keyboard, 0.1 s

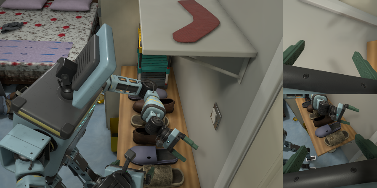R 11 706 465, 29 58 76, 95 -12 -27, 110. L 267 934 697, 79 29 -54, -28 96 11, 110. Base. Camera 1152, 3 64 77, 100 -5 0

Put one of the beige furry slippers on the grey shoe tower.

L> a6 f18 w4 i8 j4
